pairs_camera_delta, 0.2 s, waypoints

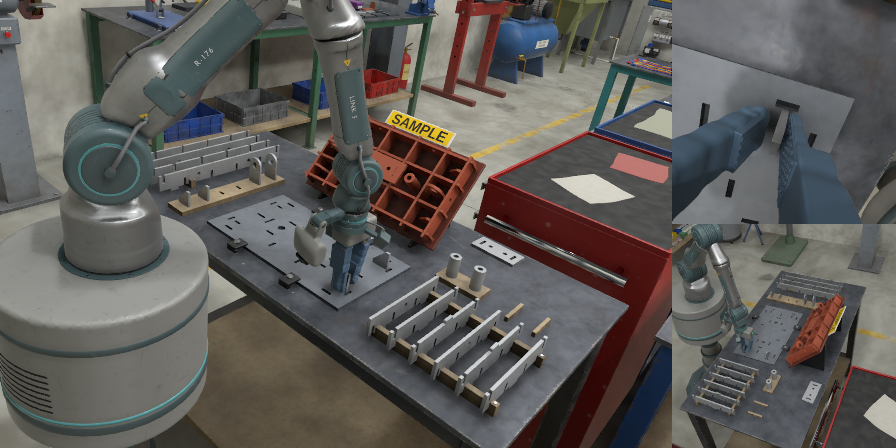R 9 120 1174, -12 87 48, -68 28 -68, 15. Base. Camera 692, 12 -87 -49

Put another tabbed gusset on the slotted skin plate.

position x=+0 y=-15 z=-11 rotation rx=+0.1 ry=+0.1 rz=+0.0 | base forward=+0 left=+0 turn_left=+0.0
